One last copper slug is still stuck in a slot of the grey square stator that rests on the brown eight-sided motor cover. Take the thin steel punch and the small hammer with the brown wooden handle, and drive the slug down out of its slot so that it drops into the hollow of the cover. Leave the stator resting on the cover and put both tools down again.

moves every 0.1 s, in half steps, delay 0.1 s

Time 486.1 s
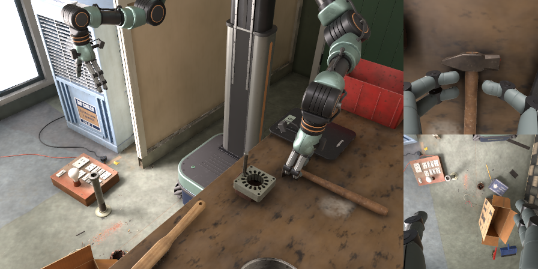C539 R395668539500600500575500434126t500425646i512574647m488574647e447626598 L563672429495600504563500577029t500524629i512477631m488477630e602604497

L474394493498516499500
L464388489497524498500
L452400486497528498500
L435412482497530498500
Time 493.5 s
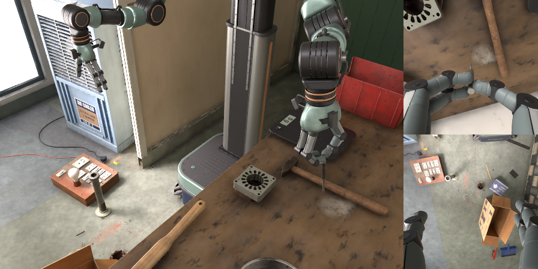C539 R395668539500600500575500434126t500425646i512574647m488574647e447626598 L568639399519597486589489545001t500511630i512495629m488492631e582596482

L538542489496500495500
L519554496
L506558502498500499500
L500550504
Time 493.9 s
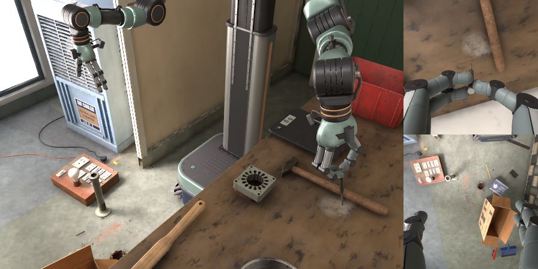C539 R395668539500600500575500434126t500425646i512574647m488574647e447626598 L575649396522596484588488545001t500511630i512495629m488492631e581598483

L498538506
L491528511501500503500
L482522517505500508500
L473518523508500510500
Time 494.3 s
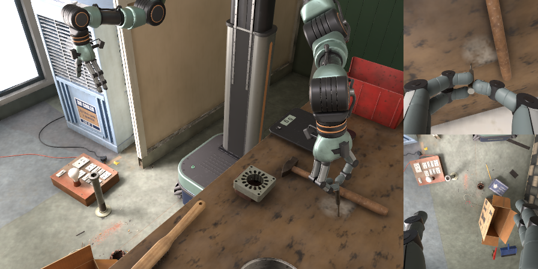C539 R395668539500600500575500434126t500425646i512574647m488574647e447626598 L573657397520597484588489545001t500511630i512495629m488492631e580600484

L468520527510500514500
L468524527512500515500
L470526524512500515500
L470530524511500516500
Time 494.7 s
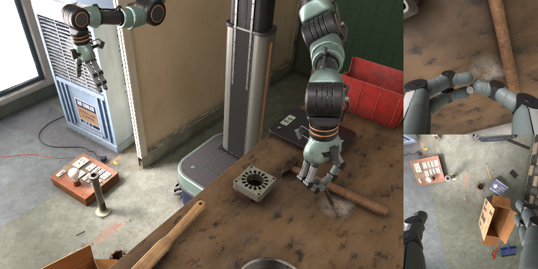C539 R395668539500600500575500434126t500425646i512574647m488574647e447626598 L567662402511599492589493545001t500512630i512495629m488492631e579601484

L473534523511500516500
L480538520509500513500
L482540517506500509500
L486538515504500505500
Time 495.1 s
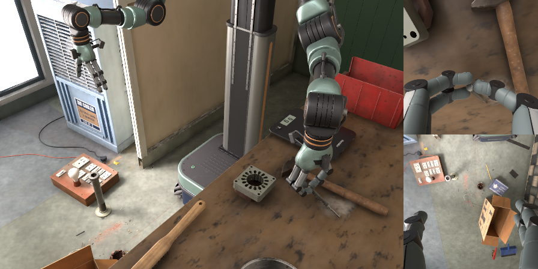C539 R395668539500600500575500434126t500425646i512574647m488574647e447626598 L562670406502600499590499544001t500511630i512495629m488492631e576602484

L488534511
L493526507
L497516505
L500506504
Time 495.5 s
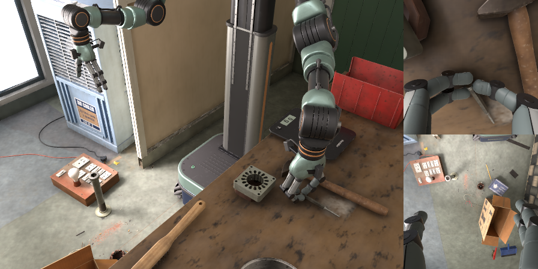C539 R395668539500600500575500434126t500425646i512574647m488574647e447626598 L560677407500600500590500544001t500511630i512495629m488492631e573603484

hold
hold
hold
L501498503m500501499
L501500503t500501500m500501500
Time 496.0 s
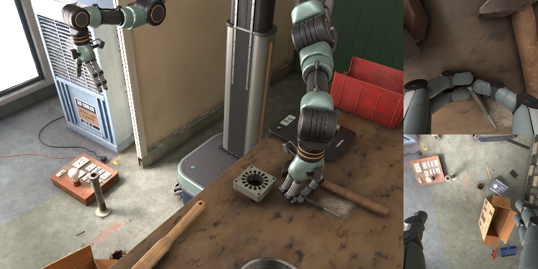C539 R395668539500600500575500434126t500425646i512574647m488574647e447626598 L560678407500600500590500544001t500511630i512495629m488492631e573603484

Lt500502500i500498500m500498500
Lt500503500i500497500m500497500
Lt500504500i500495500m500495500
L500494504t500507500i500490501m500491500
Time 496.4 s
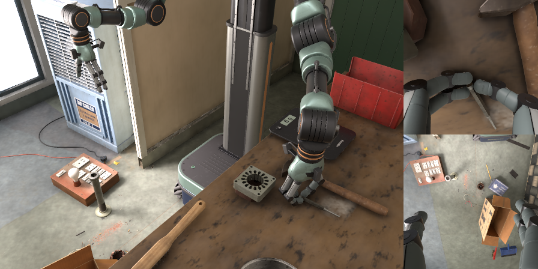C539 R395668539500600500575500434126t500425646i512574647m488574647e447626598 L560678407500600500590500544005t500514630i512493629m488491631e572603484

L500490504t500510500i500486501m500487500
L501482506i500488501
L502464504t500505499i500492500
L501446506t500502500i500496500
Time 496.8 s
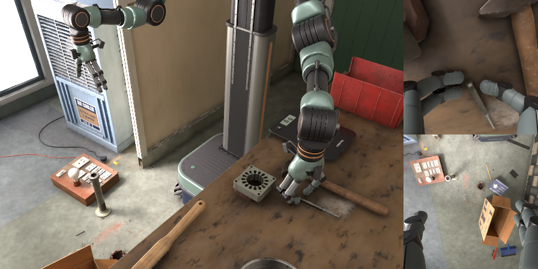C539 R395668539500600500575500434126t500425646i512574647m488574647e447626598 L560676407500600500590500544026t500523630i512480630m488479631e574603485

L498418511t500501500
L496398521
L494392539
L490400556
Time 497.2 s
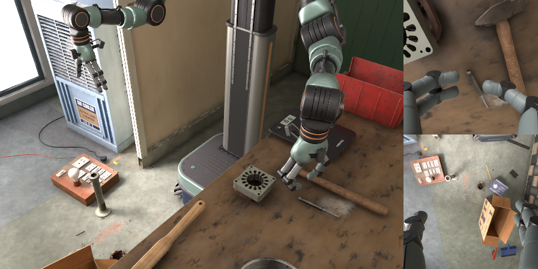C539 R395668539500600500575500434126t500425646i512574647m488574647e447626598 L559659410500600500590500544030t500525630i512477630m488477631e585602487

L491414563
L491426558
L491444547
L493458536
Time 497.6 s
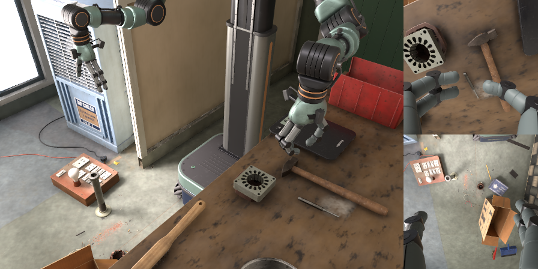C539 R395668539500600500575500434126t500425646i512574647m488574647e447626598 L557644420501600499590500544030t500525630i512477630m488477631e595599489

L496478521
L499490509
hold
hold
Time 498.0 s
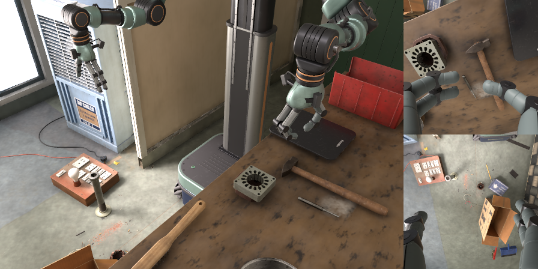C539 R395668539500600500575500434126t500425646i512574647m488574647e447626597 L556639424500600500590500544030t500525630i512477630m488477631e599596490

hold
hold
hold
hold
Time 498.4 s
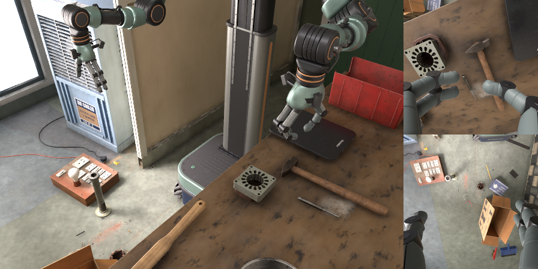C539 R395668539500600500575500434126t500425646i512574647m488574647e447626598 L556639424500600500590500544030t500525630i512477630m488477631e599596490

hold
hold
hold
hold
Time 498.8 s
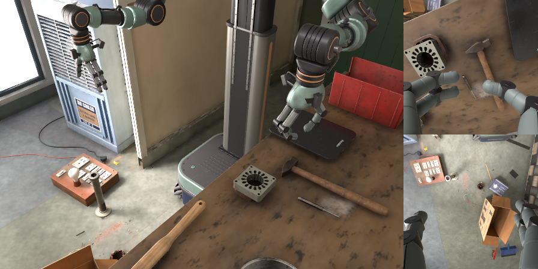C539 R395668539500600500575500434126t500425646i512574647m488574647e447626598 L556639424500600500590500544030t500525630i512477630m488477631e599596490

done
